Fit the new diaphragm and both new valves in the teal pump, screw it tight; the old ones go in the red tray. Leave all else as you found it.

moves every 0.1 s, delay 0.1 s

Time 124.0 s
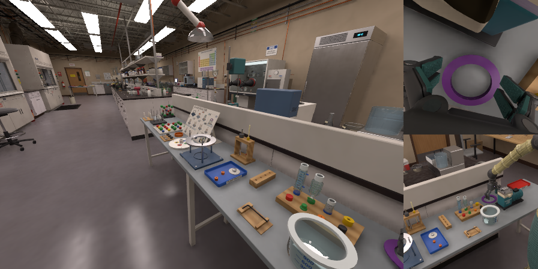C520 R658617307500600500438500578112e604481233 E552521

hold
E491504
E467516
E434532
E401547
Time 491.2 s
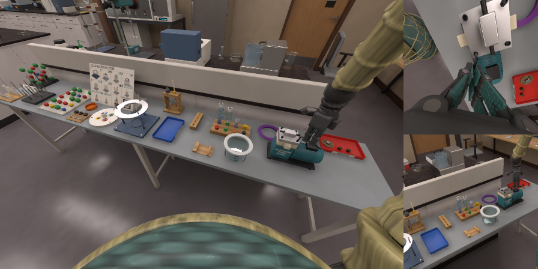C545 R625620357505600493587500549004e578467304 E500546

R481500499500552500500e463508516
R486500501500538500500
R492500502500522501518
R497500501500510501500
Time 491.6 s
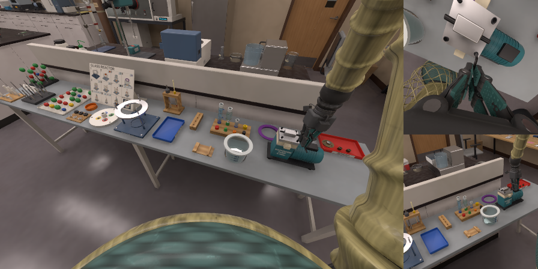C545 R618620356499600491598499479004e562470310 E500546

hold
hold
R499498500
R499494500
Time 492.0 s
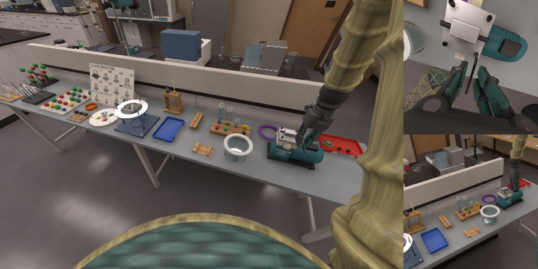C545 R617620356497600491595500470024e560470311 E500546

R499490499501498500500
R499491498505488499500
R499494497508474498500
R500497497506459499500e537483470
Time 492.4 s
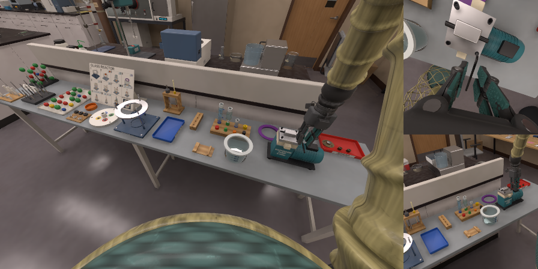C545 R617617356498600494597500477024e561467307 E500546

R500499499502448500500
R500500500500443501500
R500500500500442501500
R500499500500442500500e547498478
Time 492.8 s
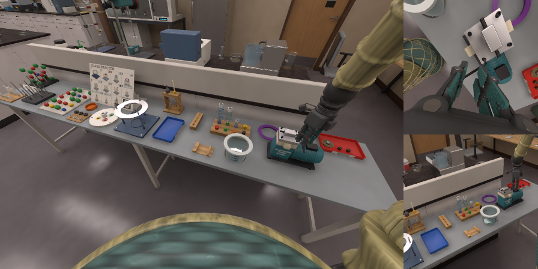C545 R617617355500600499588500547024e578462295 E500546

R500499499500442500500
R500500500500442501500
R499500500500442500500e546507479
R499500500500442500500
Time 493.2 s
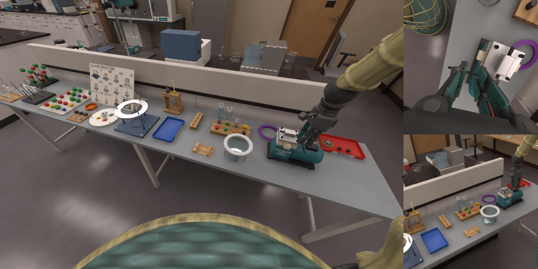C545 R617616355500600500520500598024e598462286 E500546

R499500500500442500500
R500500500500442500500e549515480
R500500500500442500500
R500500500500442500500e550523480
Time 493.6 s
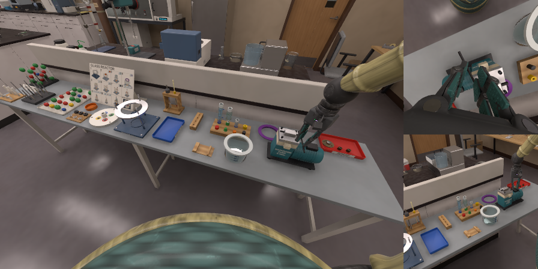C545 R617616355500600500437500578024e618467277 E500546

R500500500499442500500
R499499500500442500500e547529482
R499500500500442500500
R499500499500442500500e543534485
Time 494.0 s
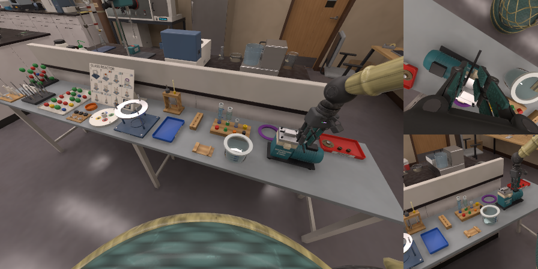C545 R617616355500600500400500501024e639478269 E500546

R499500500500442500500
R500500500500443500500e535534488
R500500500499444500500
R499500500499445500500e528533492
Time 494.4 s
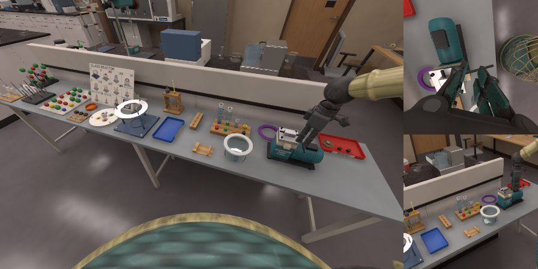C545 R617616355500600500435500424024e656492263 E500546

R499500500500445500500
R499500499500445500500e522530493
R499500499500446500500
R499500500500447500500e517527496
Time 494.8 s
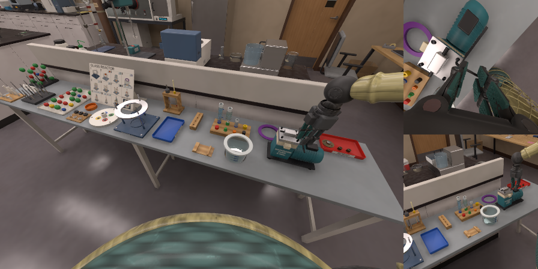C545 R617616355500600500512500401024e667506260 E500546

R499500500500447500500
R499500500500451500500e513523497
R499499500500458500500
R499499500500467500500
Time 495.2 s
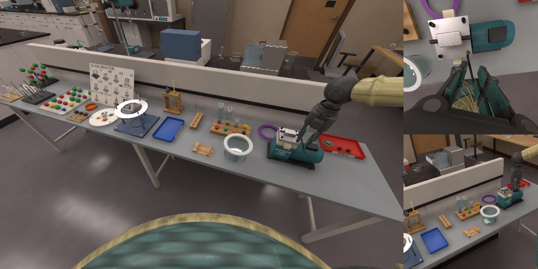C545 R617616355500600500583500444024e674518258 E500546

R499499500500478500500e505509499
R499500500499488500500
hold
R499500500
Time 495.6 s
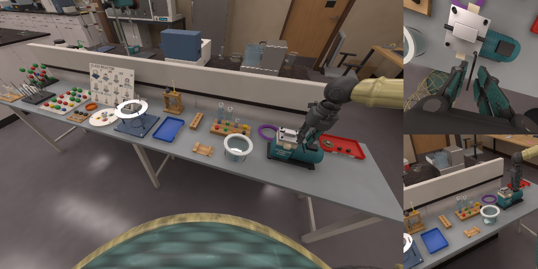C545 R617616355500600499595500470024e676520258 E500546

hold
hold
hold
R500504500501498500500
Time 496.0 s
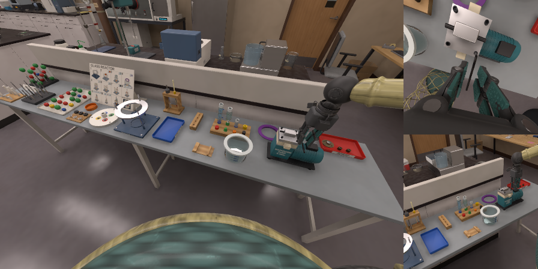C545 R617616355500600499595500470024e676520258 E500546

R501507500501496500500
R501508499
R500507500500499500500
R499505500
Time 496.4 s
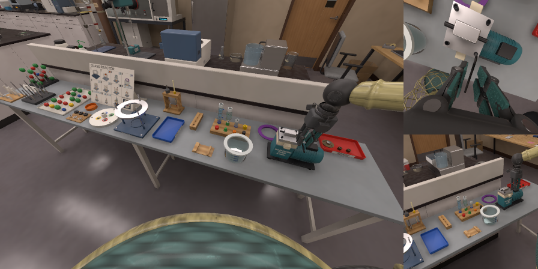C545 R617619355500600500596500473024e676522258 E500546

R499503500500500500476
hold
hold
hold
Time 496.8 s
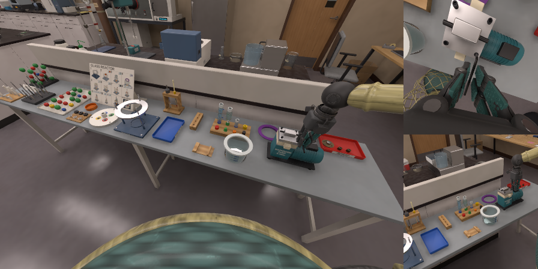C545 R617620355500600500596500474004e676522258 E500546

R499499500499504500500
R493498504497523502500e492490512
R488498509494543503500e486481520
R486499513496553502500e482475521
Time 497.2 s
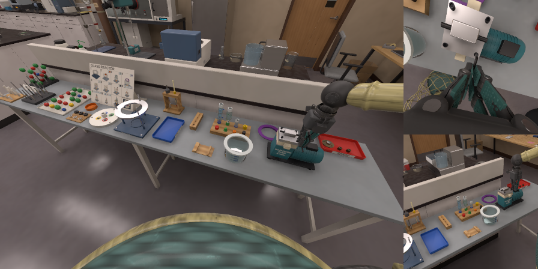C545 R616620356498600498592501460004e675520261 E500546

R488500514499555501500e481474516
R491500515501556500500e480474514
R494500517501555500500e479474514
R498500518500555500500e476472515
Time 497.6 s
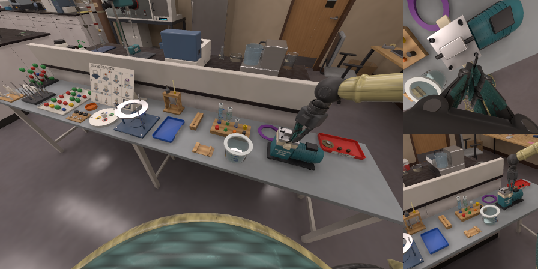C545 R611620362493600498535500406004e667509269 E500546

R501500518500555500500e473470515
R505500516501555499500e470470514
R508500515501555499500
R511500513501555500500
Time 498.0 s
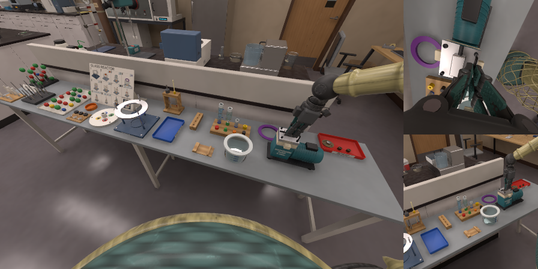C545 R612620370493600503455499411004e655497275 E500546

R514500511500555499500e462469516
R516501507500555499500
R517500504500555499500
R517500500500555499500e454472517
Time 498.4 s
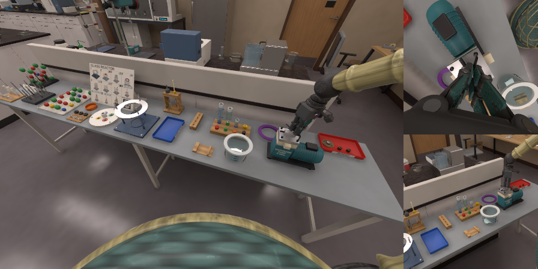C545 R618620374497600507404499473004e640484281 E500546

R517500497499555499500e453476518
R516500493499555499500e452478518
R514500489499555499500e451481518
R512500486499555499500e451483518
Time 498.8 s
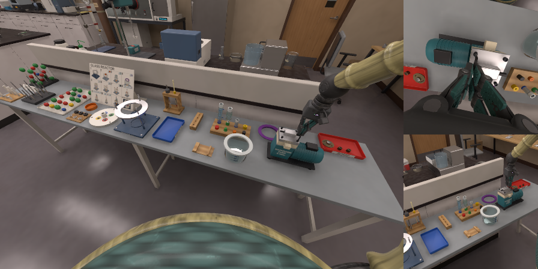C545 R625620373503600507415499553004e622474288 E500546

R509500484499554499500e453487518
R505500483499554499500
R501500482499555500500
R497500482499555500500
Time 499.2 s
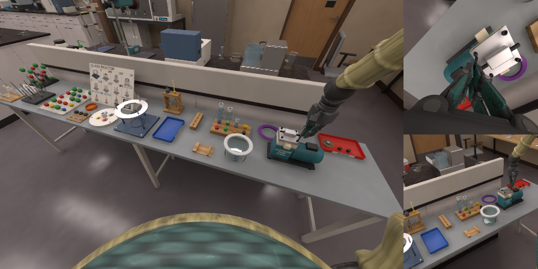C545 R630620367506600502482499598004e602468295 E500546

R494500482499554500500e456497517
R490500484499554500500e457500517
R487500486499554500500e456502517
R484500489499554500500e455504518
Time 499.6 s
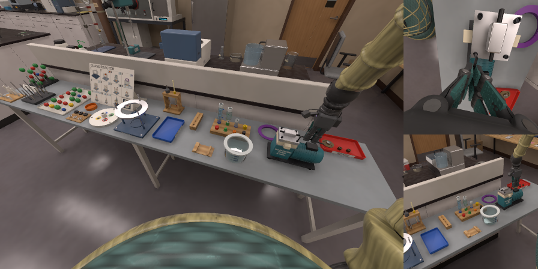C545 R628620360505600497560499580004e583467302 E500546

R483500492499554500500e456507518
R482500496499554501500
R482500499499552501500
R486500501500538501500
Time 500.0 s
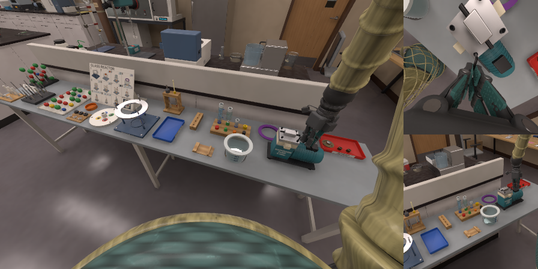C545 R620620356500600493600500500004e559471311 E500546

R492500502500522500518
R497500501500510501500
R499500500
hold
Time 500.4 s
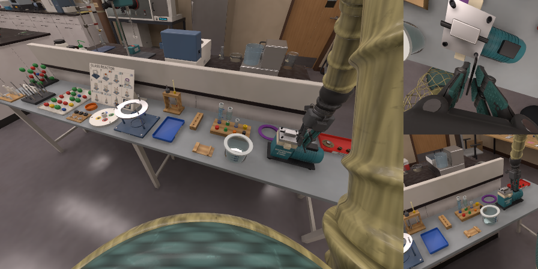C545 R617620356498600493595500470024e554472313 E500546

R499499499
R499494500
R500490500501498500500
R501491498504488499500
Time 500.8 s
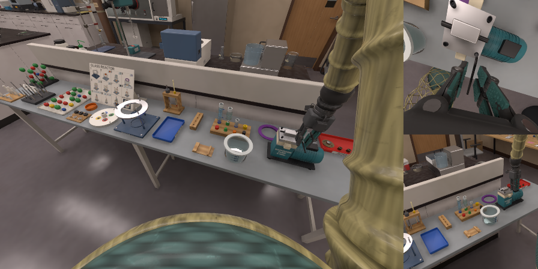C545 R617620356498600494595500470024e554472312 E500546

R502494496506476498500e525481474
R501497497505462499500e537481472
R501498499502451500500
R500500500500446500500
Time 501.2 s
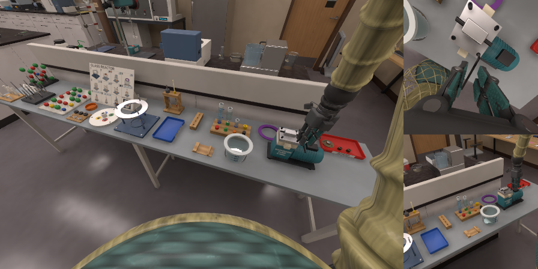C545 R618617355500600500600500504024e563465303 E500546

R499500500500445500500
R499499500500445500500e545495478
R500499499500445500500
R500500500500445500500
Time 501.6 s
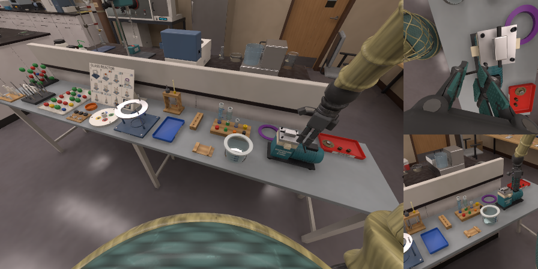C545 R618617355500600500565499576024e581462294 E500546

R500500500499445500500
R499500500499446500500e543504481
R499500500500445500500
R500500499500445500500
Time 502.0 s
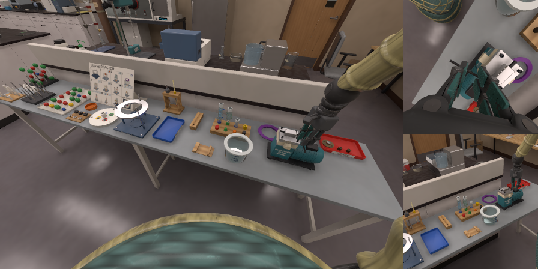C545 R618617355500600500487500599024e600462285 E500546

R500500500500446500500e546512480
R499500500500446500500
R500500500500445500500
R500500500500445500500e546521481
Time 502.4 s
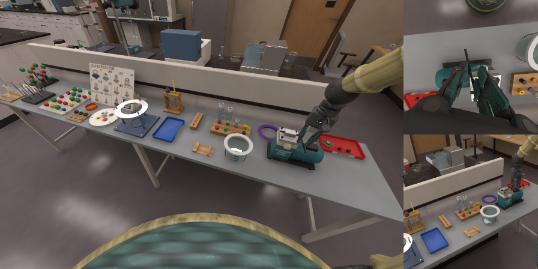C545 R618617355500600500418500558024e619467277 E500546

R499500500500445500500
R500499500500445500500e546527482
R500500499500445500500
R499500500500446500500e540531485
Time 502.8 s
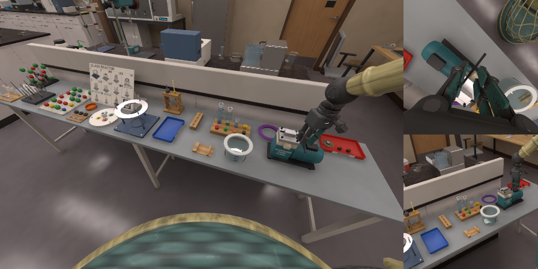C545 R618617355500600500402500478024e639477269 E500546

R499500500500445500500
R499500500500445500500e535533488
R499500500500445499500e532533490
R499500500500445499500
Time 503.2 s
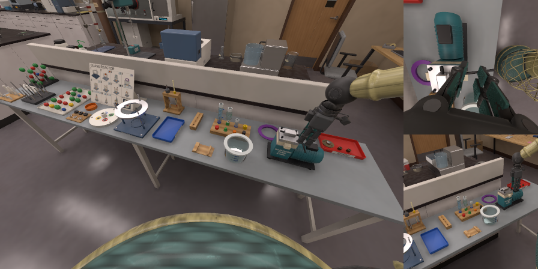C545 R618616355500600500450500413024e655491263 E500546

R499500500500445500500e525531492
R499499500500445500500
R500500499500445500500e521530494
R499500499500446500500
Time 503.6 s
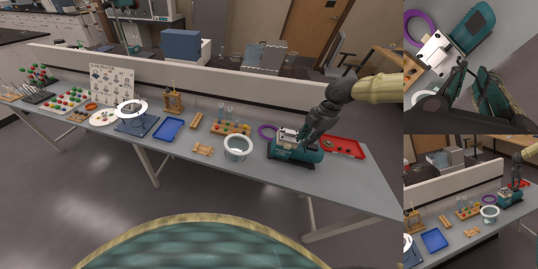C545 R618616355500600500540500408024e668507258 E500546

R499500500500448500500e516526497
R499500500500455499500
R499500500500464500500e509517499
R499499500500475500500
